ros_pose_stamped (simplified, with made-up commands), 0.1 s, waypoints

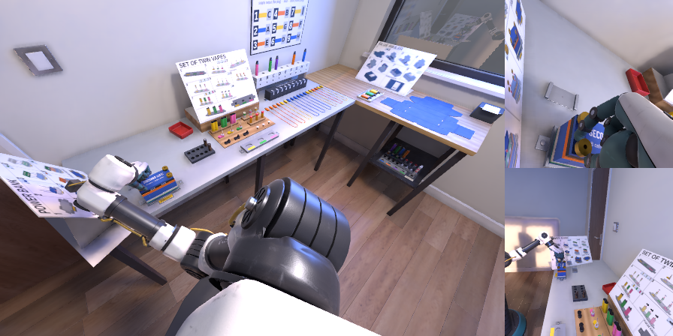R 534 -302 104, 0 -4 -100, 71 -70 3, 0, tips 2 37 124, 28 56 125, 6 44 69, -10 42 61, -22 41 55. Base. Head -69 47. Camera 38 -77 647, 22 -63 -74, -93 -36 3
pose: {position: {x: 0.5342, y: -0.3024, z: 0.1038}, orientation: {x: 0.923, y: 0.385, z: -0.005, w: 0.018}}
gripper: {position: 0.0000}
thumb: {thumb_x: 0.0023, thumb_y: 0.0366, thumb_z: 0.1241}
index: {index_x: 0.0278, index_y: 0.0562, index_z: 0.1248}
middle: {middle_x: 0.0065, middle_y: 0.0444, middle_z: 0.0690}
ring: {ring_x: -0.0100, ring_y: 0.0416, ring_z: 0.0614}
little: {little_x: -0.0216, little_y: 0.0408, little_z: 0.0554}
base: {forward: 0.0000, left: 0.0000, turn_left: 0.000}
head: {pan: -1.201, tilt: 0.820}

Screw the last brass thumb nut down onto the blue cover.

pose: {position: {x: 0.5348, y: -0.3018, z: 0.1040}, orientation: {x: 0.923, y: 0.385, z: -0.005, w: 0.018}}
thumb: {thumb_x: 0.0129, thumb_y: 0.0484, thumb_z: 0.1224}
index: {index_x: 0.0225, index_y: 0.0432, index_z: 0.1203}
middle: {middle_x: 0.0065, middle_y: 0.0445, middle_z: 0.0681}
ring: {ring_x: -0.0100, ring_y: 0.0416, ring_z: 0.0613}
little: {little_x: -0.0210, little_y: 0.0410, little_z: 0.0550}
base: {forward: 0.0003, left: 0.0000, turn_left: 0.000}
head: {pan: -1.194, tilt: 0.820}
